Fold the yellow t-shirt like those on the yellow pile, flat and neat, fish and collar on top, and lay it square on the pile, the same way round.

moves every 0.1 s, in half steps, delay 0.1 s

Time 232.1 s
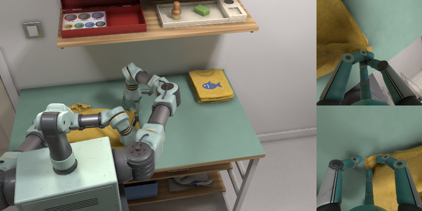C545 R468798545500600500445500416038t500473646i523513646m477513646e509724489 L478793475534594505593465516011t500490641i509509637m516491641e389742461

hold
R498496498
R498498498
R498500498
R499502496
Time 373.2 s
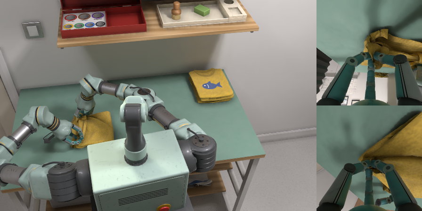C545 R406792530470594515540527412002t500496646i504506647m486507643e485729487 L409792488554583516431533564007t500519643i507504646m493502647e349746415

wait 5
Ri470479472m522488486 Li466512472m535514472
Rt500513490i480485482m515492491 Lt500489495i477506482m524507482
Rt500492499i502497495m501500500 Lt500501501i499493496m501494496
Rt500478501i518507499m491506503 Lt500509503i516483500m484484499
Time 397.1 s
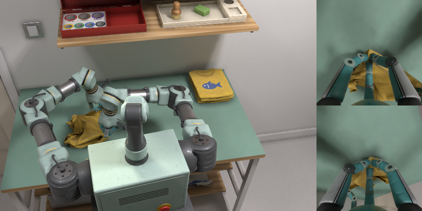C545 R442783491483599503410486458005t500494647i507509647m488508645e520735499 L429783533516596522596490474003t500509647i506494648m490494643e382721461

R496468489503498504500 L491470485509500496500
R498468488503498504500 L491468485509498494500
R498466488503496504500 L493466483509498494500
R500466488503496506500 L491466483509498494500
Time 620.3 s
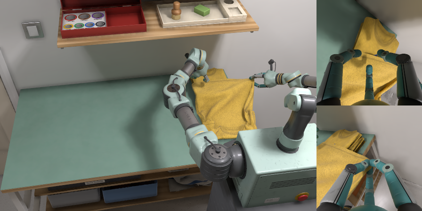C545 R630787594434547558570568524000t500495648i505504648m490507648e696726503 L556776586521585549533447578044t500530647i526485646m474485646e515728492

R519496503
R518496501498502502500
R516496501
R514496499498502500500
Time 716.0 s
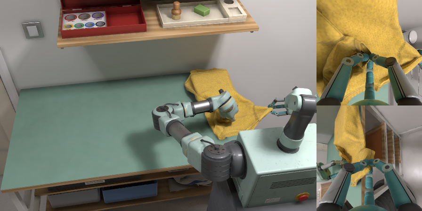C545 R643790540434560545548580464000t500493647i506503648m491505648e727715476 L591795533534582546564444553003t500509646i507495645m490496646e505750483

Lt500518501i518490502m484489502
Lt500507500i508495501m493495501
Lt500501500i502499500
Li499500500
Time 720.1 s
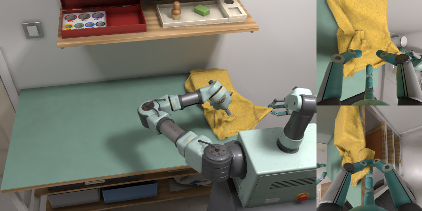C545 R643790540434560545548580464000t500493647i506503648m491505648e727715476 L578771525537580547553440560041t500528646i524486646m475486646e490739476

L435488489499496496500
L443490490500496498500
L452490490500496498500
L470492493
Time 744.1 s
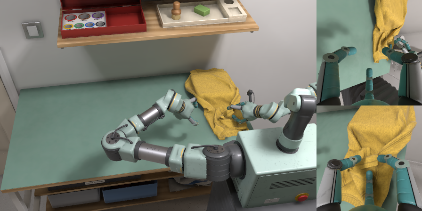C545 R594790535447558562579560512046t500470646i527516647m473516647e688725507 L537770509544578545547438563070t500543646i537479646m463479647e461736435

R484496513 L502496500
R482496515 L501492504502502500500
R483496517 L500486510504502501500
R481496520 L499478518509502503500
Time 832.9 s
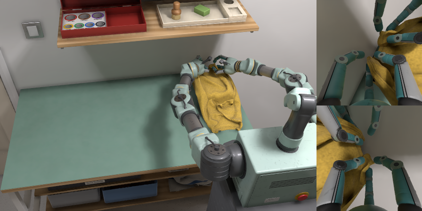C545 R580777611440546566558468575026t500479647i518510647m481510647e649730513 L558777610537546581585518451027t500522647i519489646m482489646e525742493

R508462490494504503500 L494464487495496495500
R510460490493504505500 L492460487495496493500i499500500
R512460490491504506500 L492460487493496493500
R512464490489504506500 L491464485492496491500
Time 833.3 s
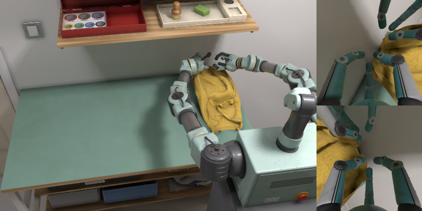C545 R582772611440547565560473575025t500480647i517510646m482510646e651724513 L557771610537547580587513452024t500520647i518490646m482490646e522739493

R512466490489504506500 L491468485492494491500
R514472489489506508500 L491472483492494489500
R514474487487508508500 L491476481490492488500
R517478483485510509500 L488478478489492486500
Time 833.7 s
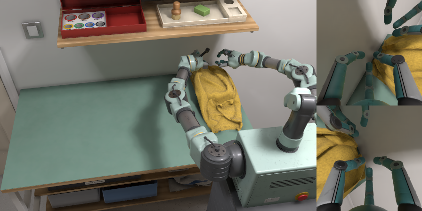C545 R584767610440549564564480575025t500480647i517510646m482510646e653719513 L555767608537549579589506454024t500520646i517490646m482490646e519736492

R519478480484510511500 L487478474487490484500
R524480477482512511500 L485480470487488482500
R526480477480514514500 L486480468484486480500e474498490
R528480475478516514500 L484484466482484481500
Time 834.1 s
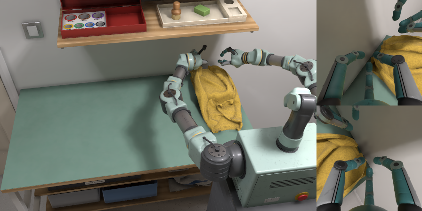C545 R587764607441551563569492572025t500480647i517510646m482510646e657712513 L553764605537551577591494460024t500520646i517490646m482490646e513733491

R528482473477518516500 L483484464482484479500
R529484470475520517500 L483484462482482477500
R529484470473520517500 L483484460482482477500
R527486469473520517500 L485484460479482475500
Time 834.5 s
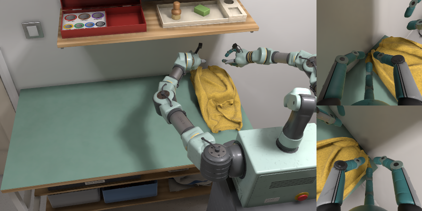C545 R592762603443554561577509563025t500480647i517510646m482510646e661704511 L550762599536555575593478471024t500520646i517490646m482490646e506733488

R527486471473520517500 L485484460479482475500
R525486471473522517500 L487486464479480475500
R523486471473522517500 L490488465480480477500
R519488472473522517500 L492488467480480477500
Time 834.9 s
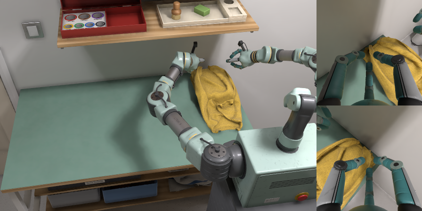C545 R597760599444558559582527550025t500480647i517510646m482510646e664697509 L547760593536559572591462485024t500520646i517490646m482490646e500731485

R515488473473522517500 L494488467480480477500
R512490476472522515500 L495490470480480479500
R510490476474522515500 L497492472480480479500
R510490476475522517500 L499490474482482479500
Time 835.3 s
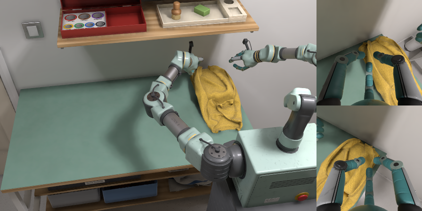C545 R600758595446562557584542534025t500480647i517510646m482510646e665691507 L546758588536562569586449502024t500520646i517490646m482490646e496730483

R510490476475522517500 L497490474482480479500
R510490478473522517500 L497490474482480479500
R508490478473524517500 L499490474480480479500
R508492478473526517500 L499490474480480479500
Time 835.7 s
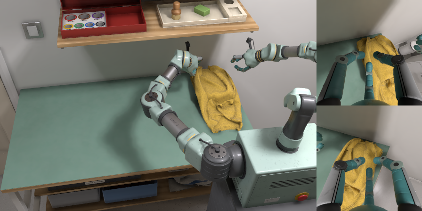C545 R601757591447565554582555515025t500480647i517510646m482510646e665686505 L545757584536565567577439518024t500520646i517490646m482490646e494729481

R508492478473526517500 L499492474480480479500
R508492478471526517500 L500492476480478481500
R508492478471526517500 L502492475480478481500
R507492481471528517500 L502492477480478479500
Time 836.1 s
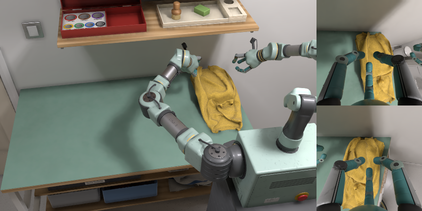C545 R602757588448569551576564492025t500480647i517510646m482510646e666684504 L545756580536569563566434535024t500520646i517490646m482490646e493728480

R506494479471528517500 L502494475480478479500
R504494479471530517500 L502494477480476479500
R504496479473528517500e508504501 L502496477480478481500
R503496485482520511500 L503496485487484486500
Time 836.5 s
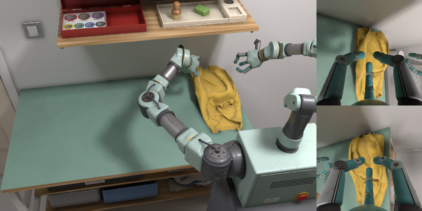C545 R603756584449572547566568468025t500480647i517510646m482510646e667682503 L545756576536572560552431551024t500520646i517490646m482490646e491727479

hold
L501498496
hold
R500496498500500500500
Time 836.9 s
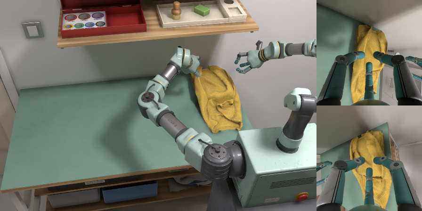C545 R604756583449573546561568460025t500480647i517510646m482510646e668681502 L545756575536572559546431556024t500520646i517490646m482490646e491727479

hold
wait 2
R502498498 L502498500
R500500502 L500498502
L503500504
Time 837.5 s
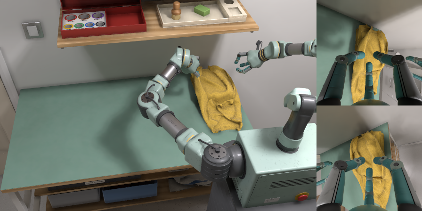C545 R603756583449573546561568460025t500480647i517510646m482510646e668681502 L545756575536572559546431556024t500520646i517490646m482490646e491727479

hold
hold
hold
R500500498t500497500i503501500m498501500 L498500500t500503500i503499500m498499500
R496506501498502500500t500489500i510506500m490505500 L496506503500498500500
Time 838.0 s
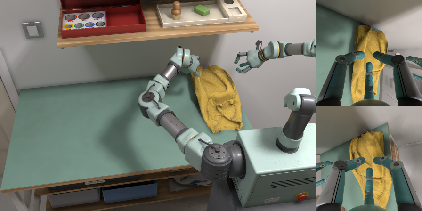C545 R603756584449573546561568460025t500480647i517510646m482510646e668682503 L545756576536572559546431556024t500520646i517490646m482490646e492727479

R495512505t500488500i511506500m489506500e495528515 L495512507
R491516506496502501500t500491500 L496516511498498498500
R492520510498502500500 L494520513498498498500
R492522510496504501500 L495522515498496498500
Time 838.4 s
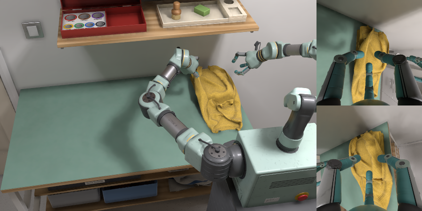C545 R602759585449573545560568458048t500468647i528516646m472516647e667684504 L544759577536573558545432557029t500523647i520489646m481489646e492728480

R490526510e485540517 L495524517500496498500
R488524510496504501500e485544519 L495526519500496498500
R488528510496504501500e485546519 L497528519500496498500
R488526512496504501500e483546519 L498526521500496498500
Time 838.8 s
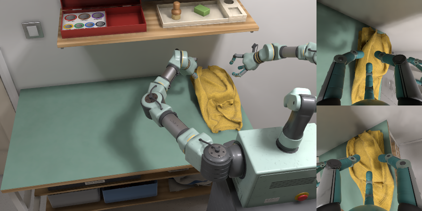C545 R600764587450574545559567455050t500467647i529516646m471516647e665689506 L543764581536573558543432559030t500523647i520489646m481489646e495730481

R488528512496504501500e481546518 L500526520500496498500
R486528511496504501500e480548516 L500526520499496496500
R488526510496504501500e480546514 L503526518497496496500
R489524508496504501500e480544514 L503526516
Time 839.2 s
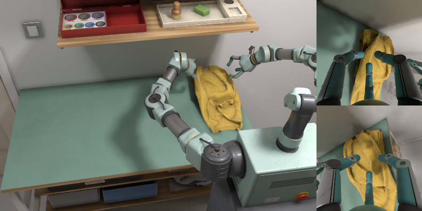C545 R598769590451575544558566452050t500467647i529516646m471516647e663695509 L543769585536573559541431560030t500523647i520489646m481489646e498733483

R491520508498504500500e482540513 L505522515500496498500
R491518508498504500500e482538511 L504518513
R491516506e484538511 L504514511
R494512503498502498500e485534509 L506512509500498500500
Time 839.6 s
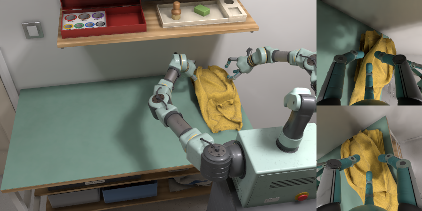C545 R596773592452576543557565449050t500467647i529516646m471516647e661701510 L543773588536573559538431562030t500523647i520489646m481489646e502735485

R496508501
hold
L502496498500500500500
L501496496
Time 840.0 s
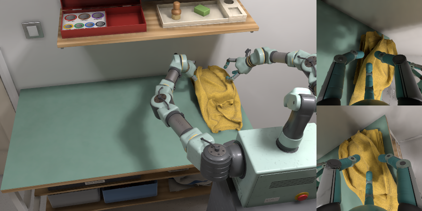C545 R595775593453577543557564448050t500467647i529516646m471516647e659704511 L544775589535573559538431562030t500523647i520489646m481489646e504736486

R501496496
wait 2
L502500498
L504502499
L506506501
L509506503
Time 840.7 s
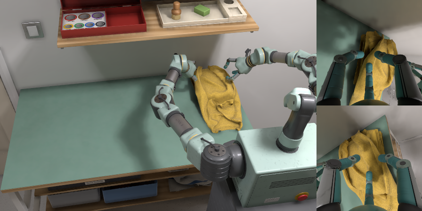C545 R596775593453577543557564448050t500467647i529516646m471516647e659704511 L544775590535573559538431562030t500523647i520489646m481489646e504736486

L511508502
L511506502
L510506500
L510504500
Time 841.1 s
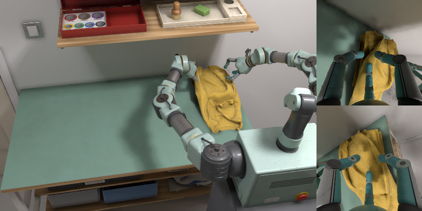C545 R596775593452577543557564448050t500467647i529516646m471516647e659704511 L545777591535573559538431562030t500523647i520489646m481489646e506737487

L512504500
L514504499
L514504499
L514502499
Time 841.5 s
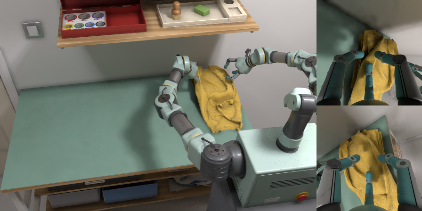C545 R596775593452577543557564448050t500467647i529516646m471516647e659704511 L547778591535573559538431562030t500523647i520489646m481489646e508737488

L514502499
L514502499
L514502499
L514502499
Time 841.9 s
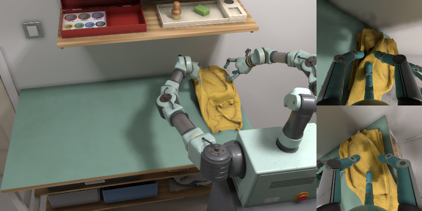C545 R596775593452577543557564448050t500467647i529516646m471516647e659704511 L550779592535573559538431562030t500523647i520489646m481489646e510738489

L514500498
L514500498
L514500498
L514502499
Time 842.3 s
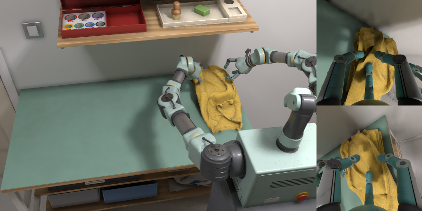C545 R596775593452577543557564448050t500467647i529516646m471516647e659704511 L552780592535573559538431562030t500523647i520489646m481489646e511738489

L514502499
L516500499
L516500497
L514500498
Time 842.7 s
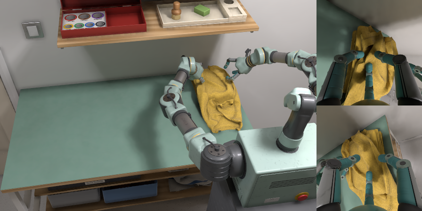C545 R596775593452577543557564448050t500467647i529516646m471516647e659704511 L554781593535573559538431562030t500523647i520489646m481489646e513738490

L514500498
L514500498
L514502498
L512504498
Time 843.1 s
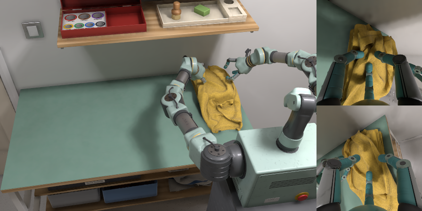C545 R596775593452577543557564448050t500467647i529516646m471516647e659704511 L557781593535573559538431562030t500523647i520489646m481489646e515739491

L508508497
L504510497
L501508496m499500501
L501496496
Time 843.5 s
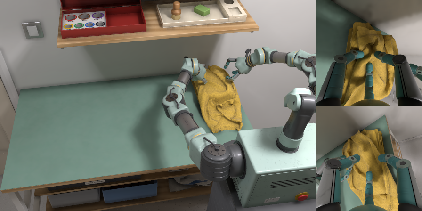C545 R596775593452577543557564448050t500467647i529516646m471516647e659704511 L558783593535573559538431562029t500523647i520489646m481490645e516739491

Lm498498502
Lm497497502
hold
L501498496
Lm497498501
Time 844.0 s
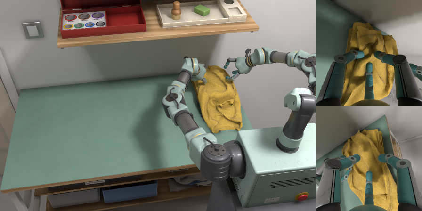C545 R596775593452577543557564448050t500467647i529516646m471516647e659704511 L558783593535573559538431562029t500523647i520489646m481489646e516739491

hold
R501500496 Lm496497501
R501502496
R501506496
R501508496e501524504
R499508496e501526504 Lm496497502
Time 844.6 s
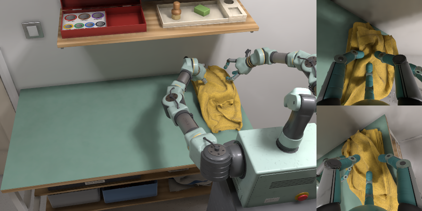C545 R596776593452577543557564448050t500467647i529516646m471516647e659704511 L558783593535573559538431562029t500523647i520489646m481489646e516739491

R501508496
R499506496
R499506496
R499508496
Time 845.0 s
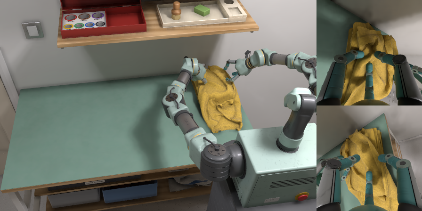C545 R596777593452577543557564448050t500467647i529516646m471516647e660706512 L558783593535573559538431562030t500523647i520489646m480489646e516739491

R501508496
R501508496
R501508496
R499508494 Lm496496502
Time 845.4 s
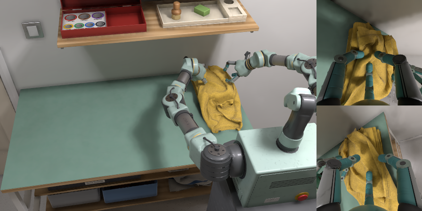C545 R596779593452577543557564448050t500467647i529516646m471516647e660708512 L558783593535573559538431562030t500523647i520489646m480489646e516739491

R499508494
R499506496
R501508496
R501508496
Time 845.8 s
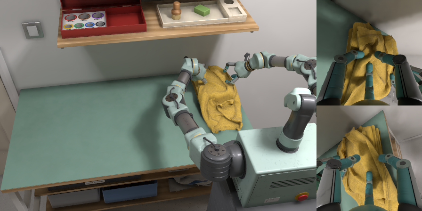C545 R595781592453577543557564448050t500467647i529516646m471516646e660709512 L558783593535573559538431562030t500523647i520489646m480489647e516739491

R501508496
R501508496
R499508496
hold
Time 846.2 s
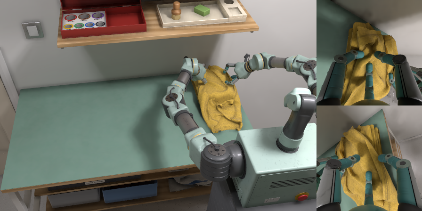C545 R596783592452577543557564448050t500467647i529516646m471515646e660710512 L558783593535573559538431562030t500523647i520489646m480489647e516739491

R501498496m500503501 L501498496
hold
Rm500504501
R500498498m500504501
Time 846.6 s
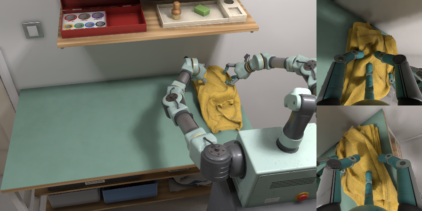C545 R596783592452577543557564448049t500467647i529516646m472515646e660710512 L558783593536573559538431562030t500523647i520489646m480489647e516739491

hold
Rm500504501
Rt500502500i499500501m502502501
Rt500505500i496498500m505499500
R501502496502502500500t500505500m505498500
Rt500505500i495497500m505498500 Lm497496501
R501502496t500505500i496498500m505498500
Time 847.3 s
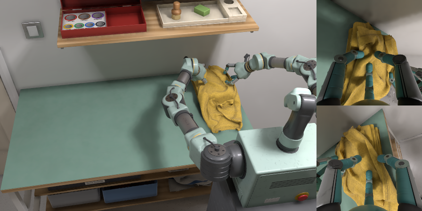C545 R596783592452577543557564448043t500471647i526515647m475514647e660710512 L558783593535573559538431562030t500523647i520489646m480489647e516739491

Rt500505500i496498500m505498500
R501500494t500505500i496497500m505498500
R501500494t500505500i496497500m505499500
R501500494t500505500i496497500m505499500e501518504
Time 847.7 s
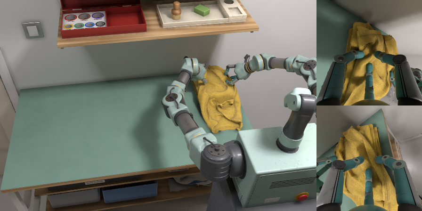C545 R596783592453577544556564448031t500477647i521512647m480510646e660710512 L558783593535573559538431562030t500523647i520489646m480488647e516739491

R501500494t500505500i496498500m505499500e503520504
R501500494t500505500i495498500m505498500 Lm498497501
R501500494t500505500i495498500m504498500
R501500494t500505500i495497500m504498500
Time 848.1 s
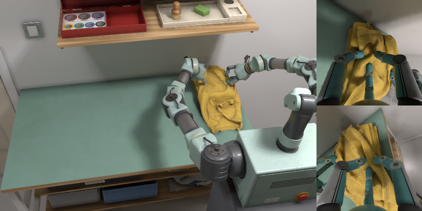C545 R596784591453577544556564448019t500484647i517510647m485508646e661710512 L558783593535573559538431562030t500523647i520489646m480488647e516739491

R501500494t500505500i495497500m505498500
R501500494t500505500i495497500
R501500494t500505500i494497499m505498500
R501500492t500506500i493497499m505498500
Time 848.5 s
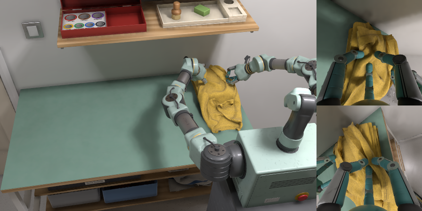C545 R596784591453576544556564448010t500490647i514507648m489505647e662710512 L558783593535573559538431562030t500523647i520489646m480488647e516739491

Rt500506500i494498499m506498500 Lm498497501
R499502492t500506499i496499498m507498499
Rt500506499m508497499
Rm508497499
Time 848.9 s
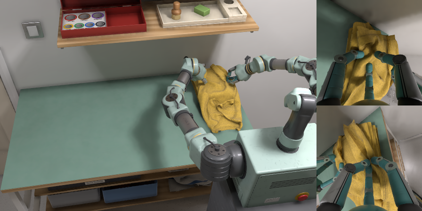C545 R596784591453576544556565448003t500495648i514506649m492503648e662710512 L558783593535573559538431562030t500523647i520489646m480488647e516739491

Rt500508495i486494493m511495493
Rt500519488i474487484m524487482
Rt500527481i465482473m533482470 L500498498
Rt500528480i464482472m534481469 Lm499497501
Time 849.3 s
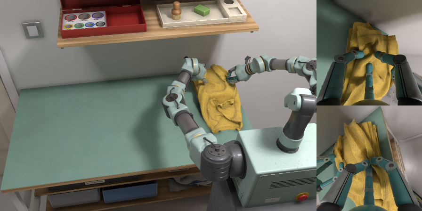C545 R596784590453576544556565448001t500495648i512505648m493503648e662710512 L558783593535573559538431562030t500523647i520489646m480488647e516739491

Ri465482472
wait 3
Lm499498501
hold
hold
R499496496m533481470
R499490496500498500500
R499484496502498500500
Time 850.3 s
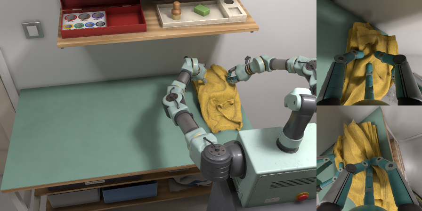C545 R596784590453576544556564448000t500496648i512505647m494503648e662710512 L558782593535573559538431562030t500523647i520489646m480488647e516739491

R501478496
R502472498504498497500
R502468498504496497500 Lm499498501
R502468498506496497500
